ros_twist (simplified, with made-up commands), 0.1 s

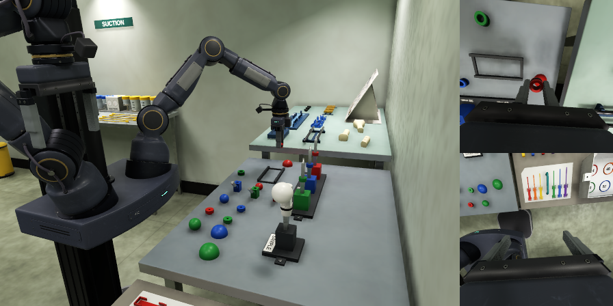R 271 -329 1159, 0 0 -100, 0 -100 0, 110. L 444 530 900, 0 0 -100, 0 100 0, 27. Base. Camera 769 -735 1294, -38 87 -31, 92 39 -4

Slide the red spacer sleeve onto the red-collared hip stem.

right_twist: {linear: {x: 0.000, y: 0.000, z: 0.000}, angular: {x: 0.00, y: 0.00, z: 0.00}}
right_gripper: {position: 0.110}
left_twist: {linear: {x: 0.173, y: -0.118, z: 0.142}, angular: {x: 0.00, y: 0.00, z: 0.00}}
left_gripper: {position: 0.000}
cmd_vel: {linear: {x: 0.000, y: 0.000}, angular: {z: 0.00}}
